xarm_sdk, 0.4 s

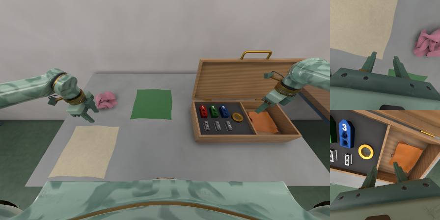R 442 -472 162, 0 -1 -100, 51 -86 1, 46. L 418 356 132, 0 -1 -100, 100 0 0, 48. Base. Head 0 54. Camera 123 0 593, 58 0 -81, 0 -100 0
right.set_servo_cartesian([441.5, -472.1, 161.5, 179.4, 0.1, 30.5])
right.set_gripper_position(354)
left.set_servo_cartesian([418.5, 356.2, 131.5, -179.9, 0.5, 90.0])
left.set_gripper_position(373)
base.move(0.0, 0.0, 0.0)
head.move(0.1, 54.4)

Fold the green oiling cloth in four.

right.set_servo_cartesian([441.3, -470.3, 161.7, 179.7, 0.2, 30.6])
right.set_gripper_position(377)
left.set_servo_cartesian([418.6, 356.4, 131.4, -179.9, 0.5, 90.0])
base.move(0.0, 0.2, 0.0)
head.move(0.0, 54.4)
